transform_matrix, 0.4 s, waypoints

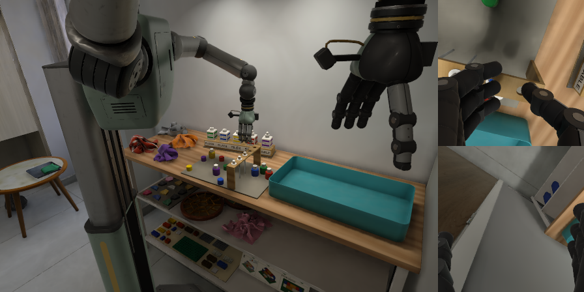R 516 -383 511, 0 0 -100, 0 100 0, 126, tips 0 -75 145, 23 74 147, 0 74 147, -23 74 147. L 407 431 175, -1 -1 -100, 41 91 -1, 22, tips 0 21 145, 23 -19 147, 0 -19 147, -23 -19 146. Base. Camera 289 -753 670, -2 91 -41, 100 0 -5
right matrix: -1.000 0.000 -0.002 0.516 0.000 1.000 0.000 -0.383 0.002 0.000 -1.000 0.511; gripper: 0.126; thumb: 0.000 -0.075 0.145; index: 0.023 0.074 0.147; middle: 0.000 0.074 0.147; ring: -0.023 0.074 0.147
left matrix: -0.914 0.405 -0.005 0.407 0.405 0.914 -0.010 0.431 0.000 -0.011 -1.000 0.175; gripper: 0.022; thumb: 0.000 0.021 0.145; index: 0.023 -0.019 0.147; middle: 0.000 -0.019 0.147; ring: -0.023 -0.019 0.146
base: 0.000 0.000 0.000

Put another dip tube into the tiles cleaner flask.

right matrix: -1.000 0.000 -0.001 0.516 0.000 1.000 0.001 -0.384 0.001 0.001 -1.000 0.511
left matrix: -0.914 0.405 0.005 0.389 0.405 0.914 -0.002 0.354 -0.006 0.000 -1.000 0.169; thumb: 0.000 0.020 0.145
